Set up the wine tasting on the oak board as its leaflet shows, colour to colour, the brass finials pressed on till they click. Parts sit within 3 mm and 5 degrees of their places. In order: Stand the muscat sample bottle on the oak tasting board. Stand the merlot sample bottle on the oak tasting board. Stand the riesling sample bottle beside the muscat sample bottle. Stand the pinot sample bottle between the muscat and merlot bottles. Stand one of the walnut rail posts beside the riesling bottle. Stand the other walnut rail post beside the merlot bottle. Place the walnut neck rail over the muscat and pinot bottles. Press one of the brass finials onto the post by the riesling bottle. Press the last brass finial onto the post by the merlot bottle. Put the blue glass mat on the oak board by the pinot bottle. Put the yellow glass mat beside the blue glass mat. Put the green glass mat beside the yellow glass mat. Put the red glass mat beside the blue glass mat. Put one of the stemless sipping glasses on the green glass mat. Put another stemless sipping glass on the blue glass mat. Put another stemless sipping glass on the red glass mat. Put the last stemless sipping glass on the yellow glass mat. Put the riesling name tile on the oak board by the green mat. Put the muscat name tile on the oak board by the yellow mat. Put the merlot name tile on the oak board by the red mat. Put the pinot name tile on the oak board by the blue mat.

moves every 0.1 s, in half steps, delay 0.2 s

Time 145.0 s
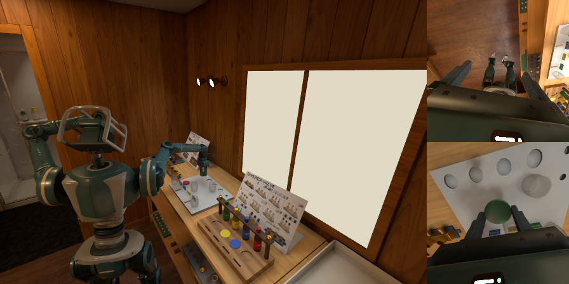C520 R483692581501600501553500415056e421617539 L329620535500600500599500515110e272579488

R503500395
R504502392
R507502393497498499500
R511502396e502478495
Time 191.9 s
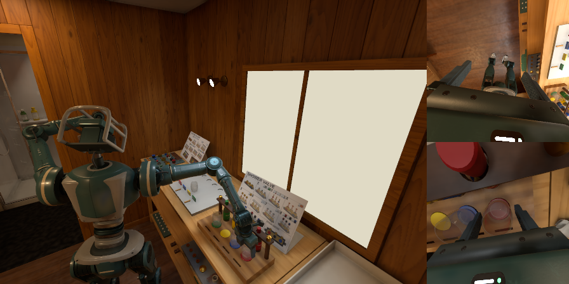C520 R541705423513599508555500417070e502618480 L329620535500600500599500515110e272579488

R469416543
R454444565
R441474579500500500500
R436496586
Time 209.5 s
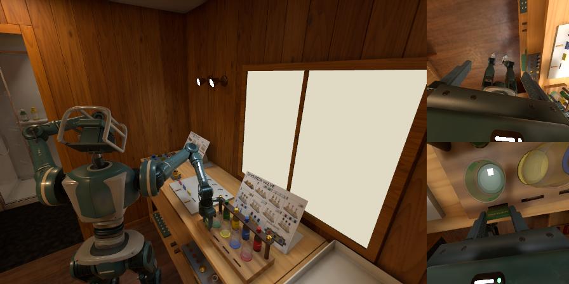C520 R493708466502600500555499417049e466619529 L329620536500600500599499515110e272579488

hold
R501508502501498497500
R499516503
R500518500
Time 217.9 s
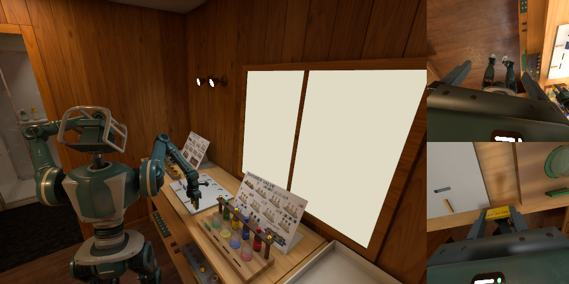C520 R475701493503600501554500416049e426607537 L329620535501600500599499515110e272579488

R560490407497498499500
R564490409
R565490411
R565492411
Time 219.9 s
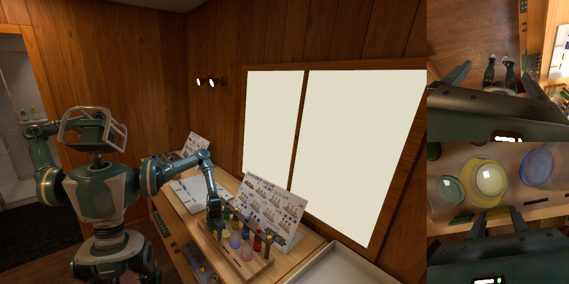C520 R505713449503600501556499417049e485623513 L329620535500600500599500515110e272579488

hold
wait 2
R500502500498500501515
hold
R500502500500500500500
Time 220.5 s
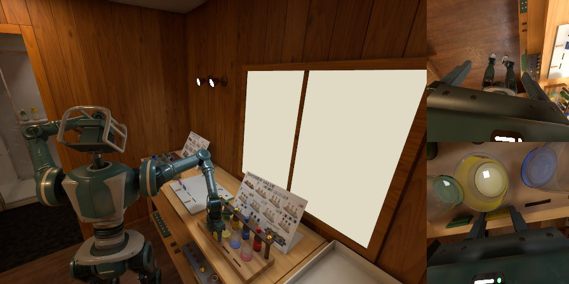C520 R505714449503600501556499417049e485624513 L329620535500600500599500515110e272579488

hold
R498490501
R498472501
R495448507
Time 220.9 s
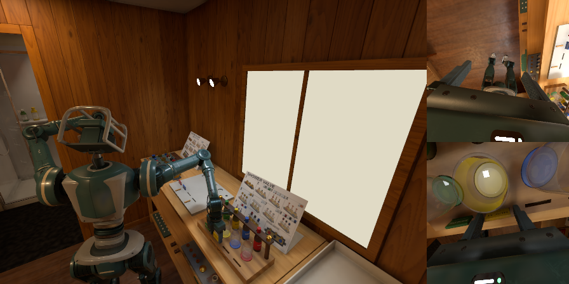C520 R505714449502600501556499417064e485623513 L329620535500600500599500515110e272579488

R487422521
R469422543
R452446566
R441474583
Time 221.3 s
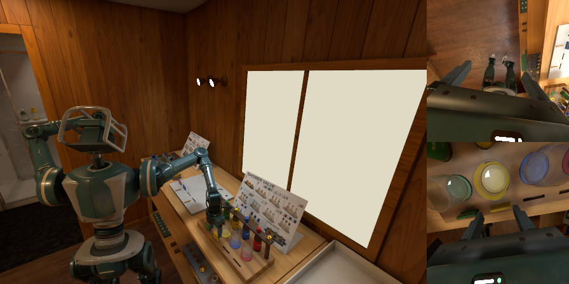C520 R502701452503600500556499417064e476620521 L329620535500600500599500515110e272579488

R438496590500502500500
R436506591
R435508589
R435508589
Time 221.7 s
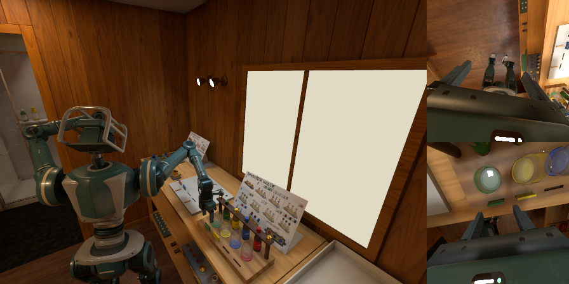C520 R490697470503600500555499417064e452614534 L329620536500600500599500515110e272579488

R433508590501502502500
R436508591
R436510591
R440510593
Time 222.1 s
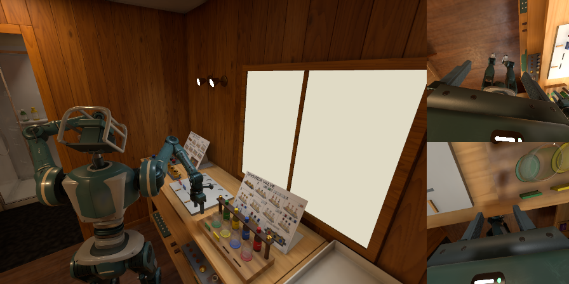C520 R476699490503600500554499416064e423608537 L329620536500600500599500515110e272579488

R442508594
R445508595e415482467
R449508597501502502500e441472469
R452508600e459470472
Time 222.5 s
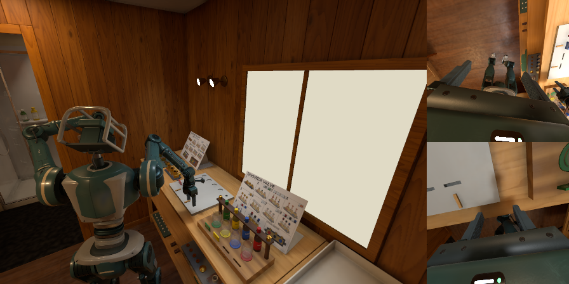C520 R464701511503600500554498416064e400605531 L329620536500600500599500515110e272579488

R457508599e478472478
R460508600e488480486
R462508604e485502494
R464508605e481520499
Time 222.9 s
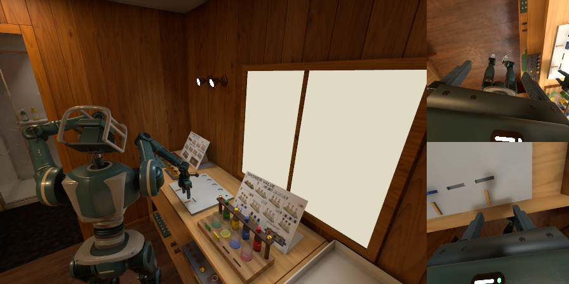C520 R454703533503600501554499416064e394599526 L329620536500600500599500515110e272579488

R466508604500502500500e486528503
R466508604e493532508
R466508604e500534512
R466510604e506538515
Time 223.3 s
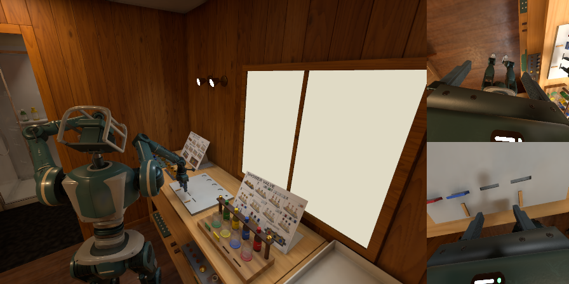C520 R446704556503600501553499415064e391605527 L329620536500600500599500515110e272579488

R466510604e512542518
R466510604e521544521
R468514603502502499500e526552522
R473518584e525556520
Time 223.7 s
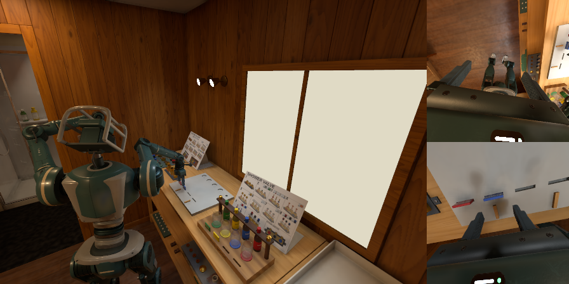C520 R439707579504600501553499415064e393614531 L329620536500600500599500515110e272579488

R482524554e522544515
R491520528
R497510511
hold
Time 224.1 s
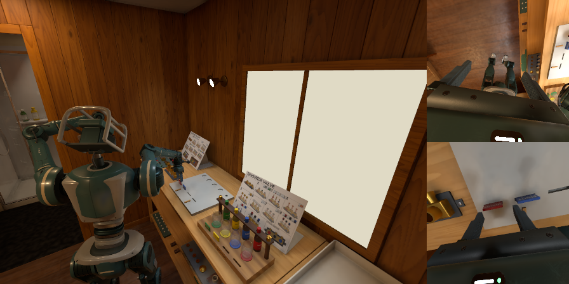C520 R434711594504600501552499415064e398624534 L329620536500600500599500515110e272579488

hold
hold
R500516504
R502534508501500502500
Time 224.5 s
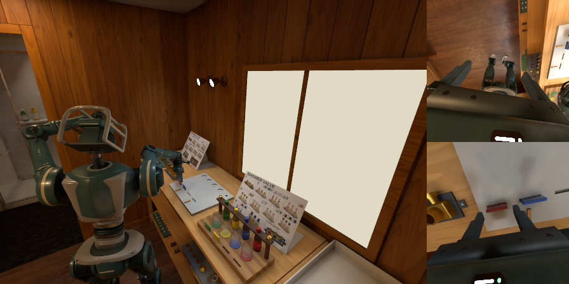C520 R434712595504600502552499415064e398624534 L329620536500600500599500515110e272579488

R503540505
R501532502
R499518498
R500506500
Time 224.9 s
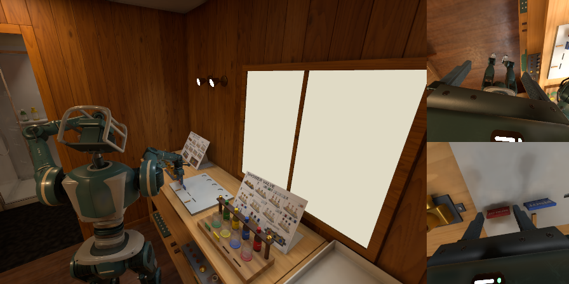C520 R434719596503600502552500415064e401630535 L329620536500600500599500515110e272579488

hold
hold
R500500500500500500460
R500500500500500500460
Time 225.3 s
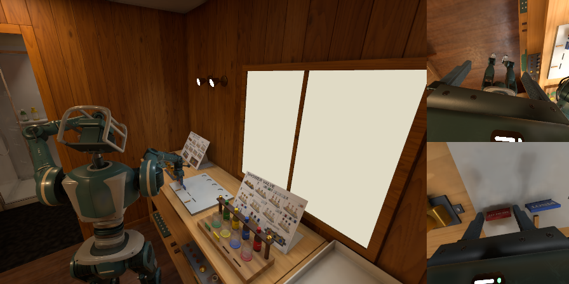C520 R434720596504600502552500415064e401630535 L329620536500600500599500515110e272579488

R500500500500500500460
R500500500500500500460
R500498500500500500490
R500490500500500500490
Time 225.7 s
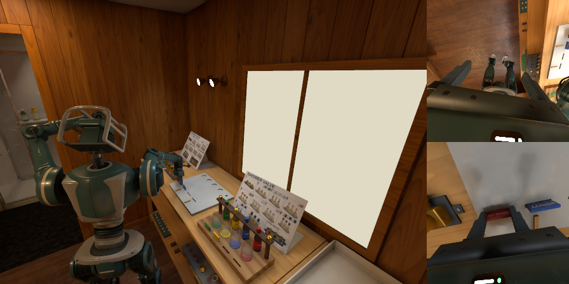C520 R434720596504600502552500415049e401630535 L329620535500600500599500515110e272579488

R500478500500500500490
R500460500
R500448500e495464498
R500456500
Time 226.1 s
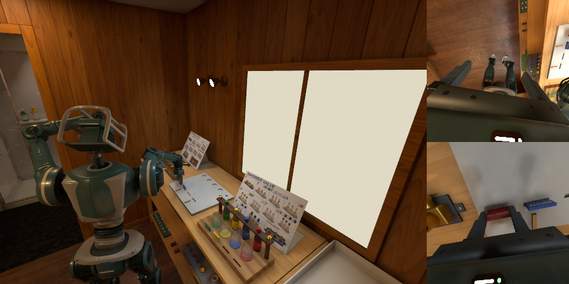C520 R434715596503600502552500415049e399627535 L329620536500600500599500515110e272579488

R502470499
hold
R500496500
hold
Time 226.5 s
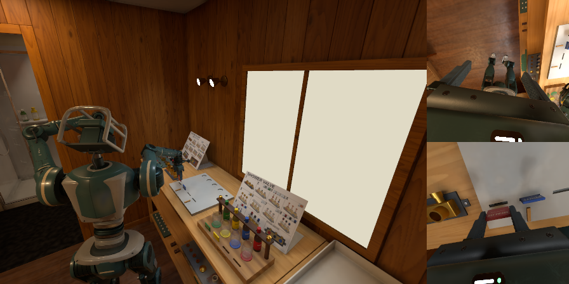C520 R434708596503600502552500415049e399622534 L329620535500600500599500515110e272579488

hold
R506496483
R513492461
R518486433
R526482410e466450476
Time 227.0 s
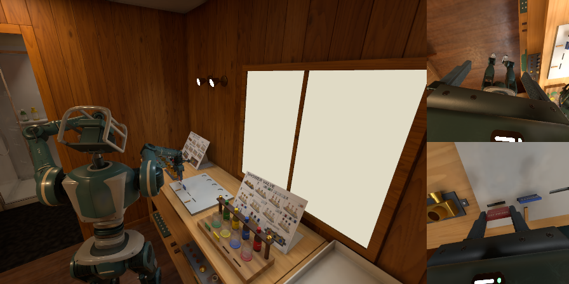C520 R436707592503600502552500415049e396620533 L329620536500600500599500515110e272579488

R530478398e473446476
R532478397e480448477
R534480396
R534480396498498501500
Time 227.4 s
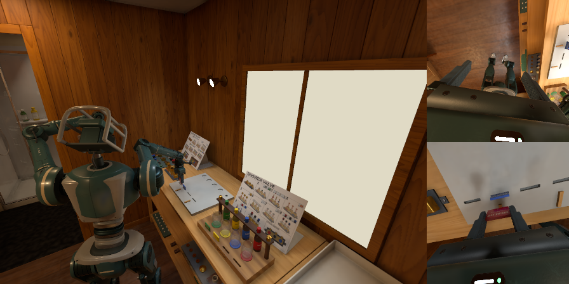C520 R442703571503600503552500415049e390609528 L329620535500600500599500515110e272579488

R534480396e503454485
R537482397e525438488
R539484398e537440493
R544486398e537456497
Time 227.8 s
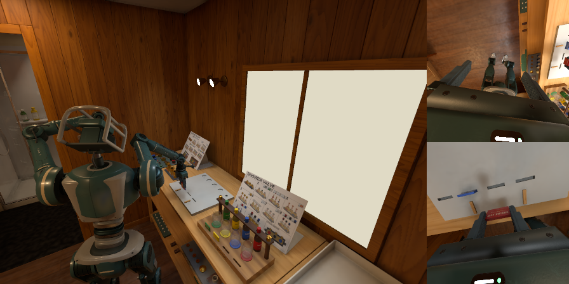C520 R449698548503600502553500415049e391598524 L329620536500600500599500515110e272579488

R548490400499500498500e543468503
R551492403
R555494405
R557496404
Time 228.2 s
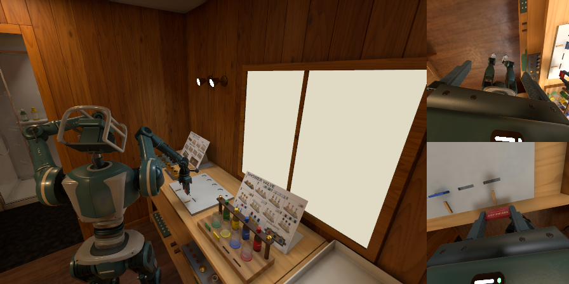C520 R458696526503600502553500415049e401590525 L329620535501600500599499515110e272579488

R558498406500498500500
R560500407e600496515
R561502409e607504511
R561502409e610512508
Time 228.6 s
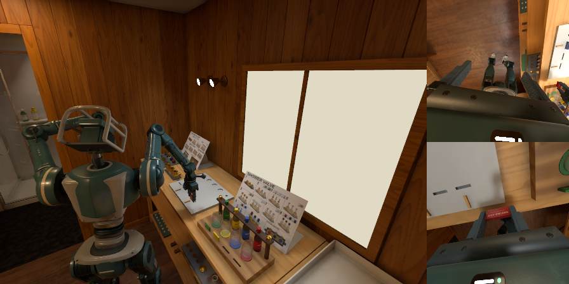C520 R471695505502600502554500416049e421588528 L329620536501600500599499515110e272579488

R563500408e612516500
R563500408499498498500e613520490
R560502407e611524482
R560502407e609526474
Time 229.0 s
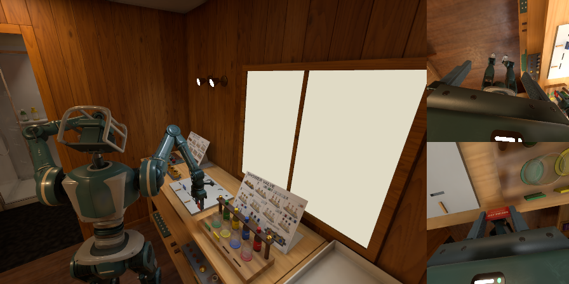C520 R484695485502600502554500416049e446591528 L329620536501600500599499515110e272579488

R563500408499500498500e605526462
R563500408e597530457
R560500407
R560500407
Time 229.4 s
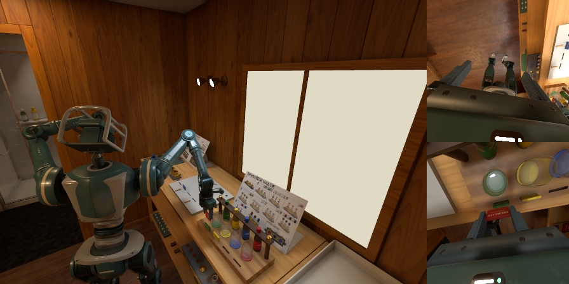C520 R497695464502600502555500416049e469597520 L329620535501600500599499515110e272579488

R560500407
R561502409499498498500
R560502410
R560500407
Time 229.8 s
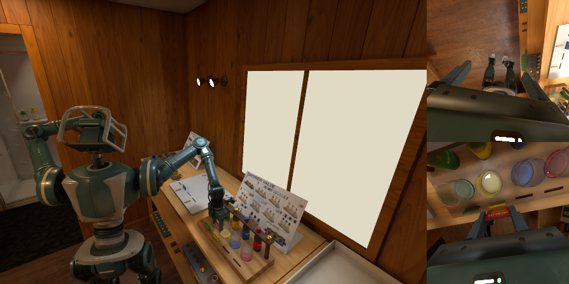C520 R510695444502600502555500416049e487606507 L329620535501600500599499515110e272579488

R560502407
R560510410
R554532420
R543552433
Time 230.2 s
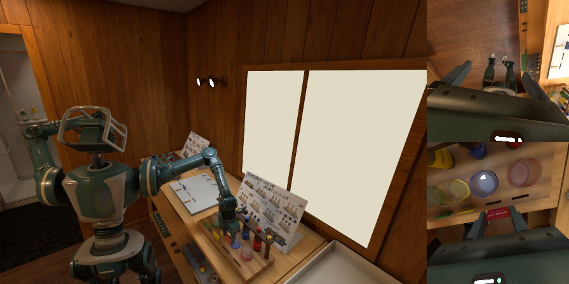C520 R522696424502600501555500417049e498616490 L329620535501600500599499515110e272579488

R528554459499500498500
R513544486
R503526501
hold
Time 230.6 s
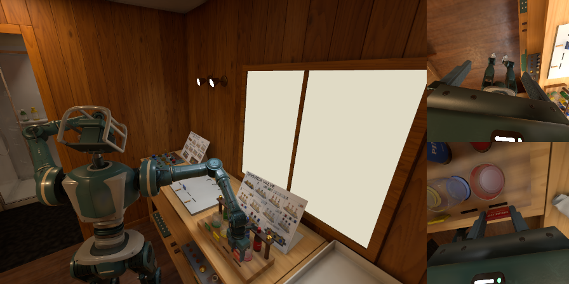C520 R529707414502600501556500417049e503624479 L329620535500600500599499515110e272579488

hold
hold
R498510501498500501500
R497518502
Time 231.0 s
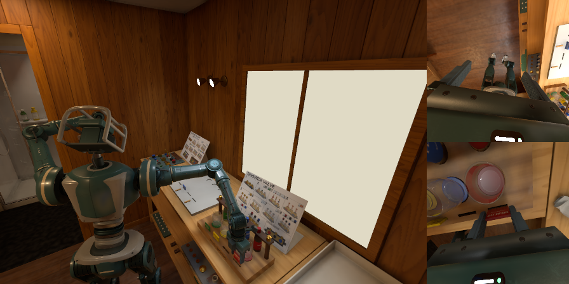C520 R529708414503600501555499417049e503624479 L329620535500600500599500515110e272579488

R497520502
R498518501
R500520500
R500520500
